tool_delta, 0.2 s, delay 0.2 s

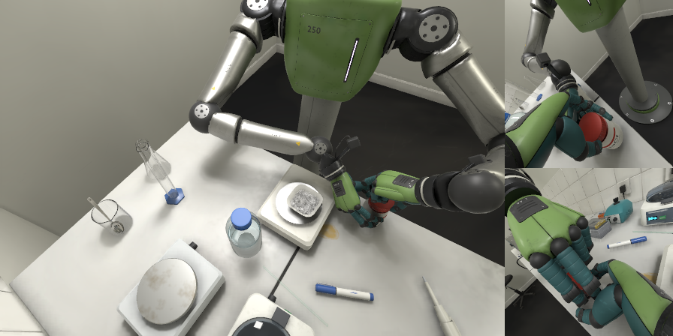R 301 631 294, 85 50 -15, -22 8 -97, 53, tips 15 14 124, 23 80 126, 6 84 125, -11 43 56, -22 42 51. L 299 583 295, 0 100 0, 66 0 -75, 48, tips 15 -13 124, 23 -76 125, 6 -76 125, -10 -43 56, -22 -41 51. Camera 1593, -4 82 57, 100 5 0

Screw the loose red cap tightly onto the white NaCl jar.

R500500500500500500485t502530493i499484498m500485497r500500500l500500500 L501500499500500585485t501475495i499512498m501511497r500500500l500500500
